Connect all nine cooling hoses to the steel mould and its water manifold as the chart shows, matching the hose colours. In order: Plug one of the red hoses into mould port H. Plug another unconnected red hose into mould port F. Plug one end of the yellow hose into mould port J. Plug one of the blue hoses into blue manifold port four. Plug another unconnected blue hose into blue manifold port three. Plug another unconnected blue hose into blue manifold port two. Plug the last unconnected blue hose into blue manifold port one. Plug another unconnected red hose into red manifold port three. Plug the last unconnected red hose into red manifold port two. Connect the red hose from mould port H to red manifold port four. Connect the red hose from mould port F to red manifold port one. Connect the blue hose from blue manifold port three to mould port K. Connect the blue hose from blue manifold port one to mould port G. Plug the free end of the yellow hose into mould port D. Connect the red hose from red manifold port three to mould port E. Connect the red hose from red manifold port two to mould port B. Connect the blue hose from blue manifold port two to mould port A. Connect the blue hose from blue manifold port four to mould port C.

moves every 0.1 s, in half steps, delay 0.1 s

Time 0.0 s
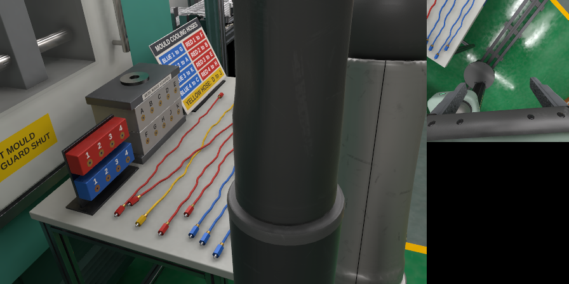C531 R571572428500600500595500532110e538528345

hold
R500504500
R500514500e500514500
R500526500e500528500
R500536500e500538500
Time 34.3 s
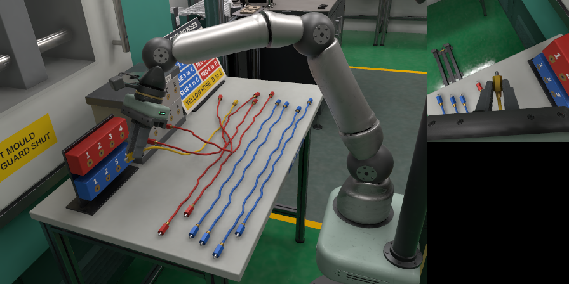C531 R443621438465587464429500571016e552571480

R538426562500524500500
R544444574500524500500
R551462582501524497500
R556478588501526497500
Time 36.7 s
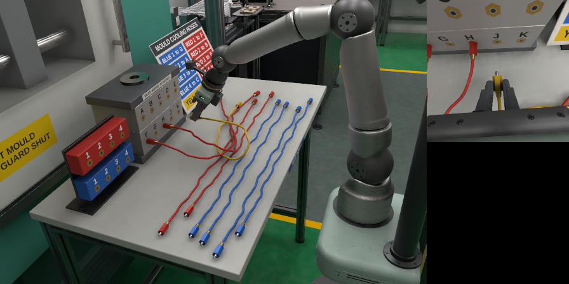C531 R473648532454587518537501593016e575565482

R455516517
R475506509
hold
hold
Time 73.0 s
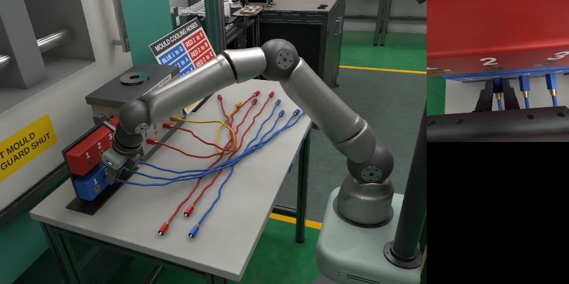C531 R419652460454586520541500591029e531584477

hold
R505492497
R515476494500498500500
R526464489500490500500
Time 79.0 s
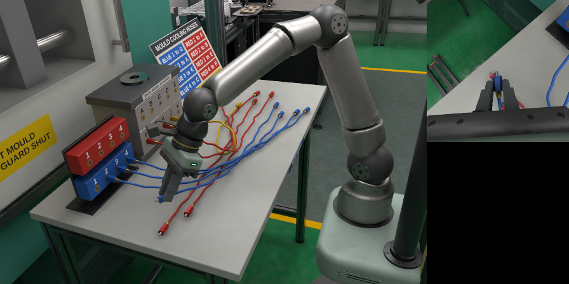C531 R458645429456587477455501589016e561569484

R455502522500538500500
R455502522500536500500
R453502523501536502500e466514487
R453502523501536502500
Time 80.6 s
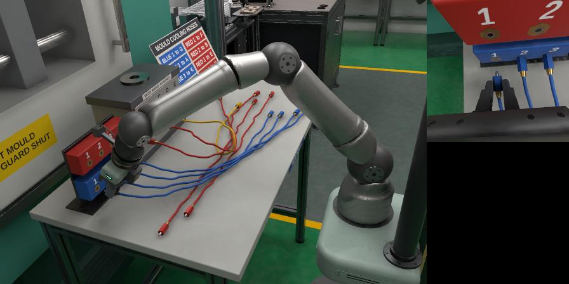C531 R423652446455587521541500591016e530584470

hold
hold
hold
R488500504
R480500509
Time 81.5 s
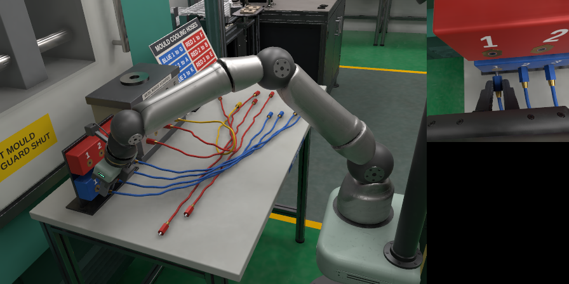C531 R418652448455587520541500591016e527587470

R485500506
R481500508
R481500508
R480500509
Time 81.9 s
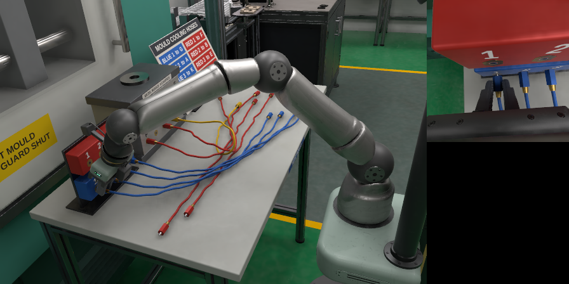C531 R416652449456588520541500591016e525589470

R481500508
R481500508
R485500506
R490500503
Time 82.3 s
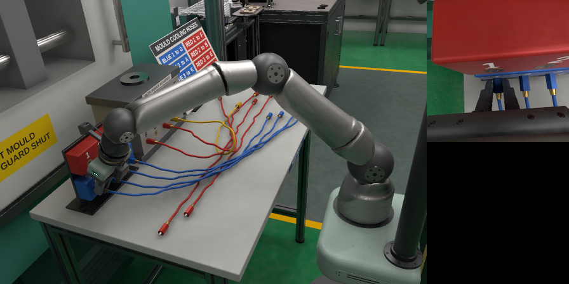C531 R415652450457588520541499591016e524590470

R495500503
R498500501
R502500499
R504500498
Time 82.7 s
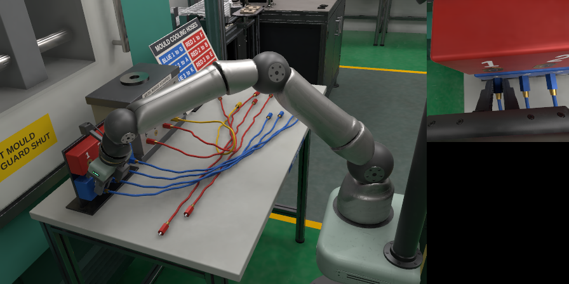C531 R415652450455587520541500591016e525589470

hold
hold
R500500500500500500500
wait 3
R500500500500500500515
R500500500500500500513
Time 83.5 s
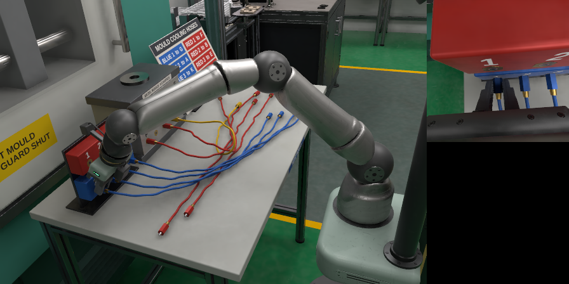C531 R415652450454587520541500591016e525589470

hold
hold
R505492497
R514476492500496500500
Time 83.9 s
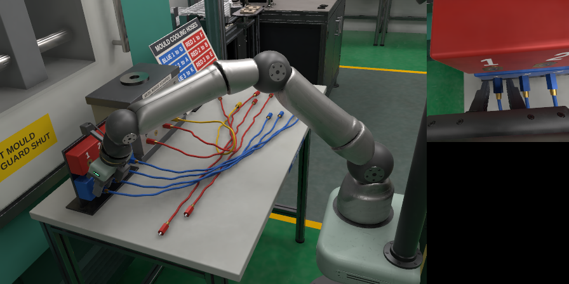C531 R415652450454587520541500591029e525589470

R521464489500488500500
R524466489500478500500
R525474487500468500500
R526482486500464500500
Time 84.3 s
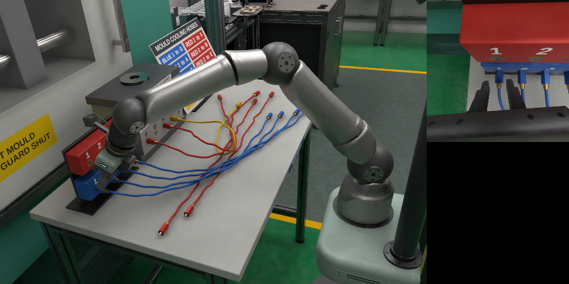C531 R419646448452586516532500595029e530585471

R530488484499464498500
R533494482499464498500
R533498482500464500500
R533502482500464500500
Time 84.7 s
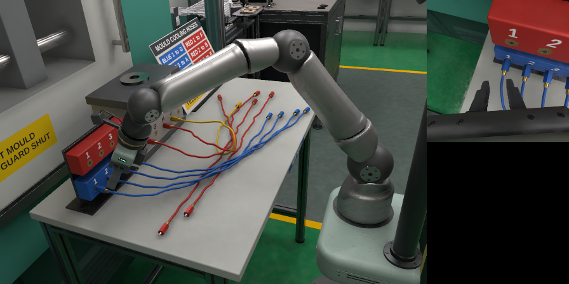C531 R426643444450587501502500600029e537580477

R532502483500464500500
R533504482500464500500
R533504482499464498500e515498537
R533502482499464498500e510502540
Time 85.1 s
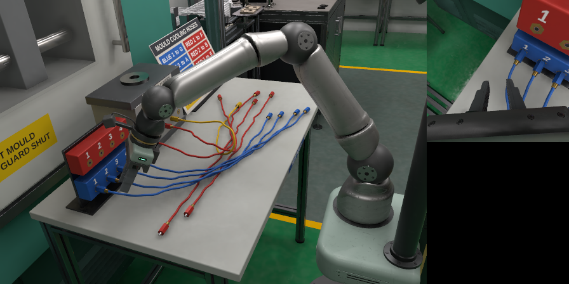C531 R434643439451587487474500597029e543577483

R533504482500464500500
R535506481500462500500
R534508484499462498500
R532508483499464498500
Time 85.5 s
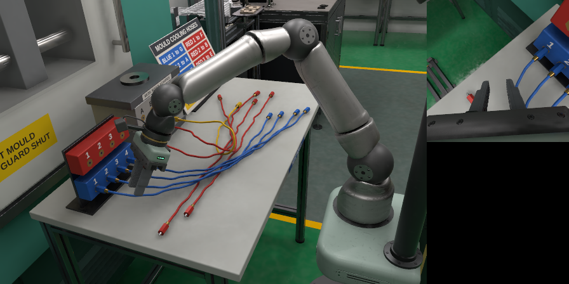C531 R440644436456587476451499587029e545577490

R533508480500464500500
R532512483500464500500
R533514485500464500500
R532516483499464498500
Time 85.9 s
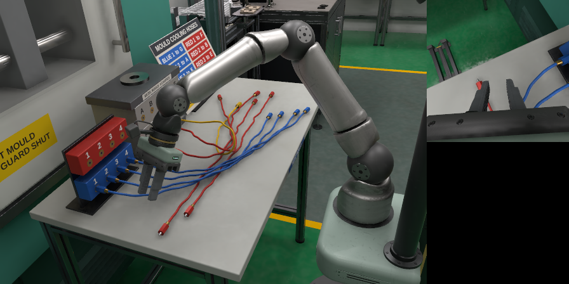C531 R448646432466587464426499568029e545580498

R532516483499464498500
R528516485500466500500
R527514488500470500500
R520512491499476498500
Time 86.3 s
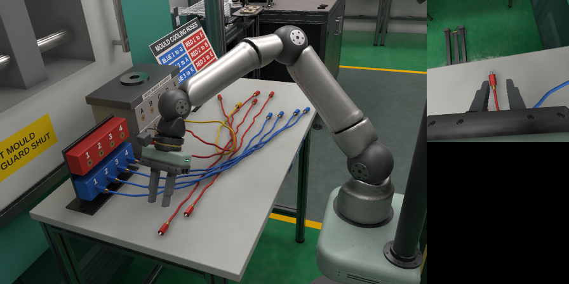C531 R455650428477587456411499546029e542585505

R514508492499484498500e487520518
hold
R502500499500498500500
hold
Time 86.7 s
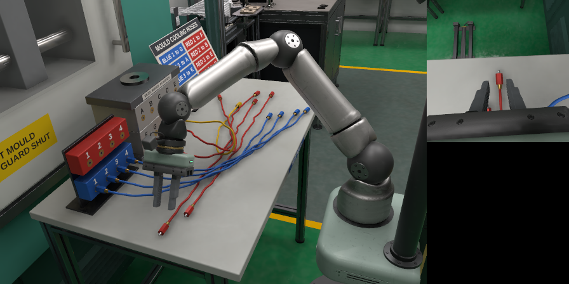C531 R458651427482587453407500537029e540589508

hold
R496518493500502500500
R492536486500504500500
R493546483500504500500
R496546488500504500500
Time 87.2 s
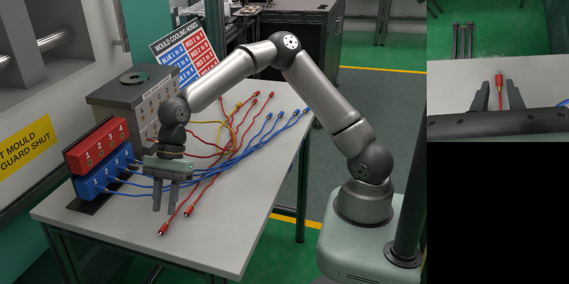C531 R457655425481587454407500538029e538589507

R497542495
R500534500
R500518500
R500506500
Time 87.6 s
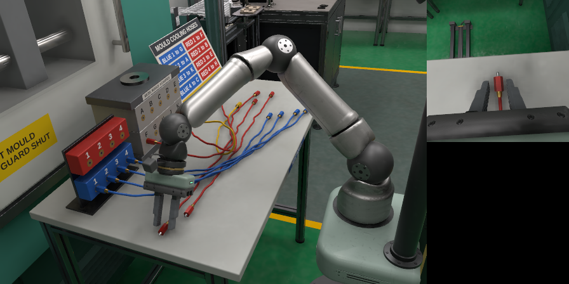C531 R456664424481587454408500539029e535591507

hold
R500500500500500500471
R500500500
hold
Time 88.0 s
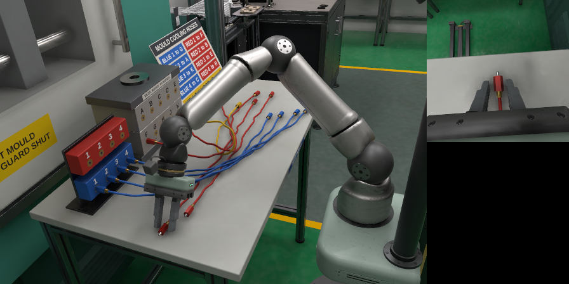C531 R456665424480587454408500539016e535591507

hold
R500498500
R497482504500504500500
R495462507500510500500
R496454509500522500500
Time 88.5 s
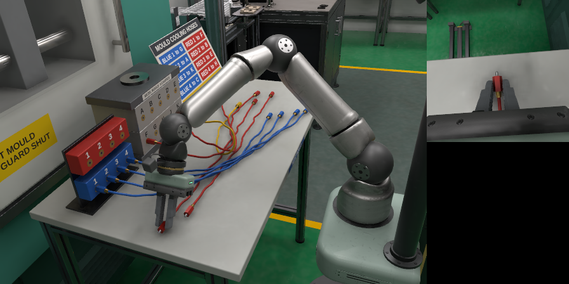C531 R456664424480587454409500541016e536591506

R494454510500532500500
R492452511500536500500
R491452512500538500500
R491452514500538500500
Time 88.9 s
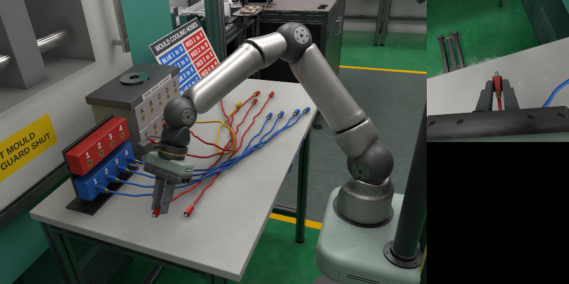C531 R454652427469587461422500562016e544582501

R492454518501536502500
R491456521501536502500
R489460526500538500500e529478466
R485464531500538500500
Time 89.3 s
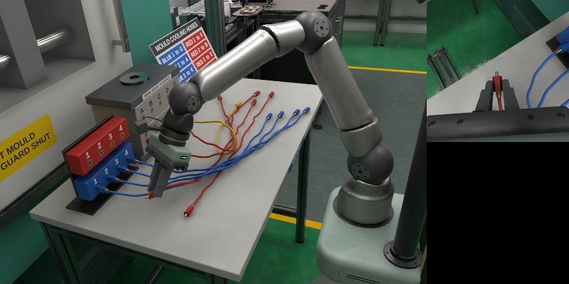C531 R452642431459586471442500582016e553573492

R484470538500536500500
R484474538500536500500
R482478542502538499500
R482482543502538499500
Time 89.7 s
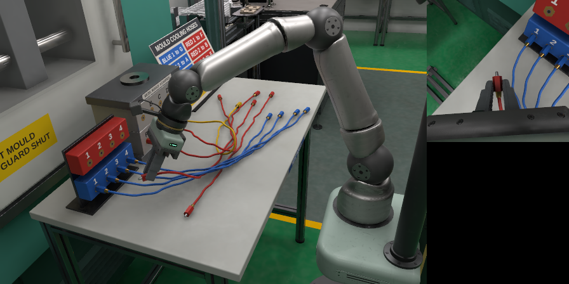C531 R449636439452586484468500595016e558570485

R482486546500536500500
R482488546500536500500
R482488546500538500500
R483488545500538500500
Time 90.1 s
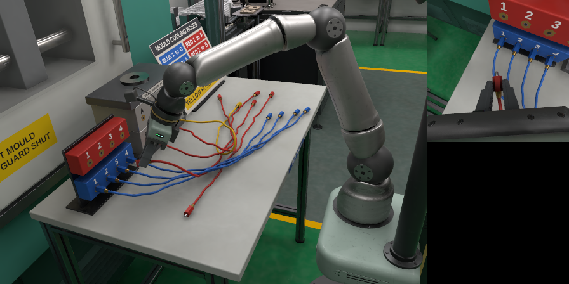C531 R445632449450587498496500600016e559569481

R482488546500536500500
R479490545502536499500
R478492544502536499500
R475498538501536502500
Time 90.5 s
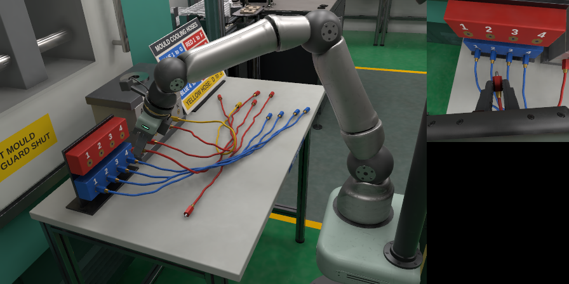C531 R441630458451587510521500598016e556570479

R472502533501530502500
R466510525500518500500
R466514521
R479510511
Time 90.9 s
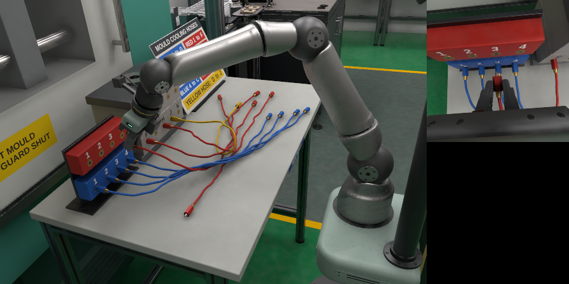C531 R434631466455587521542500591016e548573479

R492504502
hold
R500500500
hold
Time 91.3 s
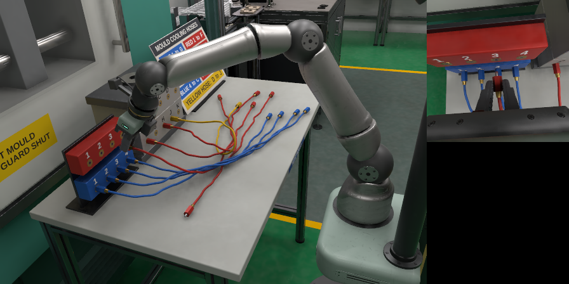C531 R432632467454587521541500591016e545575479

hold
R491498505
R481498508
R480500509
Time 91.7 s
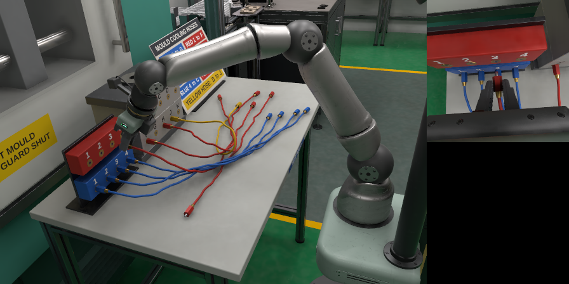C531 R431632468454587521541500591016e545575479

R481500508
R484500509
R484500509
R485498506e487510509
